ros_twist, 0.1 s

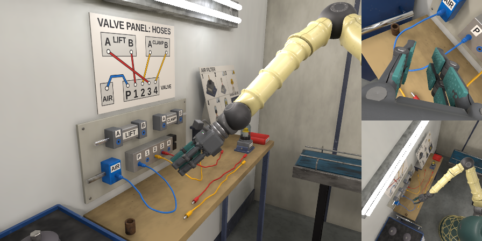R 764 -75 158, 61 47 -64, 61 -79 0, 32. Camera 382 558 485, 50 -83 -24, -86 -51 0

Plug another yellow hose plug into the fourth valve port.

twist: {linear: {x: -0.100, y: 0.007, z: -0.118}, angular: {x: 0.24, y: -0.27, z: 0.63}}
gripper: {position: 0.032}
